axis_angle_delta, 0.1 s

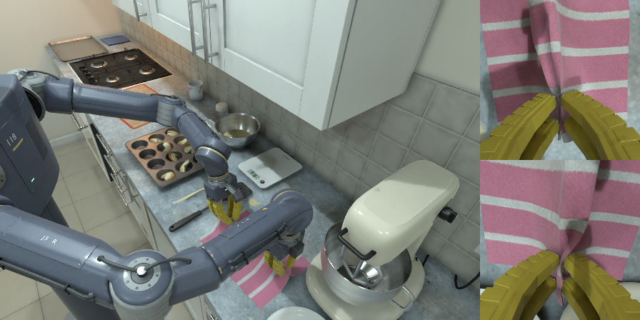R 736 -306 951, 0 0 -100, 85 52 -1, 3. L 621 -119 955, 14 -23 -96, -85 -52 0, 3. Camera 538 -737 1719, 14 76 -64, 98 -18 1

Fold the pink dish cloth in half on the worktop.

right position: 0.4 0.6 2.3; rotation: 0.00 0.00 -1.00 1.5; gripper: 0.5
left position: 0.9 0.8 2.1; rotation: 0.00 0.00 -1.00 1.5; gripper: 0.5
